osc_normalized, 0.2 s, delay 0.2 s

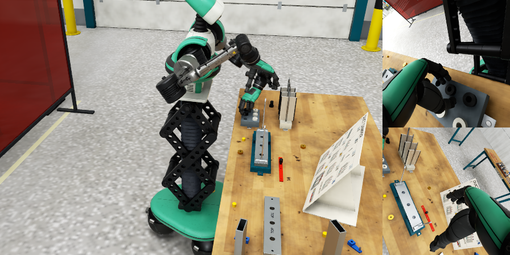R 313 -429 382, -2 -1 -100, 82 57 -2, 96, tips 15 -12 123, 21 106 124, 4 106 125, -13 107 122, -28 104 102. L 265 16 50, -1 0 -100, 65 76 -1, 36, tips 15 -21 124, 24 -72 126, 6 -72 125, -10 -40 66, -21 -39 59. Base. Camera 278 -1919 1012, -14 86 -49, 99 16 0

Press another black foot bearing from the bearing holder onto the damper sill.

[0.000, 0.000, 0.000, 0.000, 0.000, 0.000, -1.00, 0.000, 0.000, 0.000, 0.000, 0.000, 0.000, 0.000, 0.000, 0.000, 0.000, 0.000, 0.000, 0.000, 0.000, 0.000, -0.004, 0.003, -0.005, 0.000, 0.000, 0.000, 0.29, -0.001, -0.007, 0.001, 0.000, 0.011, 0.004, 0.000, 0.012, 0.000, 0.000, 0.000, 0.000, 0.000, 0.000, 0.000, 0.000, 0.000, 0.000]
